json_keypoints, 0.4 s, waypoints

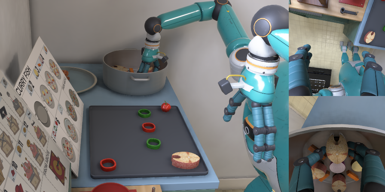R 350 -513 41, -1 -1 -100, 79 61 -2, 50, tips 0 -34 145, 12 33 147, -12 33 146. L 376 244 264, 0 0 -100, 0 -100 0, 126, tips 0 75 145, 12 -74 147, -12 -74 147. Base. Camera 776 783 651, -27 -85 -45, -96 26 8
{"right": {"points": [351.9, -511.6, 161.4, 322.4, -534.0, 42.0, 377.8, -491.4, 40.8], "thumb": [0.0, -33.9, 145.4], "index": [11.5, 32.7, 146.5], "middle": [-11.5, 33.4, 146.4]}, "left": {"points": [376.3, 243.9, 383.8, 376.4, 170.6, 264.0, 376.2, 316.7, 263.7], "thumb": [0.0, 75.1, 145.4], "index": [11.5, -74.1, 146.5], "middle": [-11.5, -74.1, 146.5]}, "base": [0.0, 0.0, 0.000]}

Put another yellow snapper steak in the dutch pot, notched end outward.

{"right": {"points": [351.5, -511.2, 175.0, 318.8, -536.2, 55.6, 381.4, -489.0, 54.3], "thumb": [0.0, -38.9, 145.5], "index": [11.5, 37.3, 146.7], "middle": [-11.5, 38.1, 146.5]}, "left": {"points": [376.3, 244.0, 383.8, 376.5, 170.7, 264.0, 376.1, 316.8, 263.7]}, "base": [0.0, -0.2, 0.000]}
